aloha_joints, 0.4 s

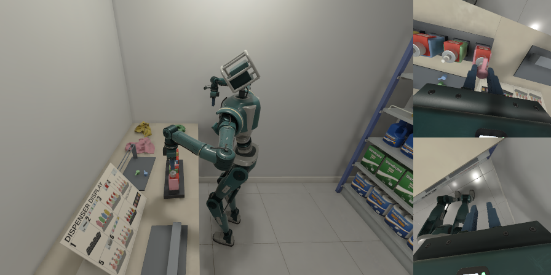R joints 128 80 -111 126 -76 99 35, 333 -333 281, 0 0 -100, 18 -98 0, 22. L joints 102 110 -94 122 -90 98 -139, 260 485 212, 0 1 -100, -48 88 1, 23. Torso joints 442. Base. Camera -207 1205 883, 31 -81 -50, -93 -38 4
[1.782, 1.917, -1.649, 2.130, -1.576, 1.716, -2.428, 0.21, 2.233, 1.397, -1.944, 2.194, -1.318, 1.728, 0.617, 0.20, 0.442, 0.000, 0.000, 0.000]

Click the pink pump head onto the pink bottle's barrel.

[1.769, 1.919, -1.667, 2.133, -1.588, 1.687, -2.428, 0.13, 2.233, 1.397, -1.945, 2.193, -1.318, 1.728, 0.617, 0.20, 0.442, 0.000, 0.000, 0.000]
